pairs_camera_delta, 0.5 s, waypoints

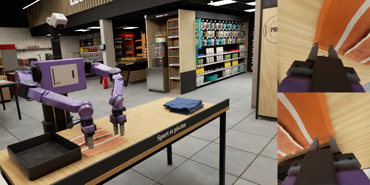R -274 294 1203, 7 98 20, 52 14 -84, 37. L -121 254 1344, 7 98 20, -83 -6 56, 36. Base. Camera 1361, -7 -98 -20

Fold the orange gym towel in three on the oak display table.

R: position x=+7 y=+33 z=-4 rotation rx=-0.8 ry=-12.2 rz=-2.5 | L: position x=+13 y=+31 z=+2 rotation rx=+0.7 ry=+12.0 rz=+2.4 | base forward=+0 left=+0 turn_left=+0.0
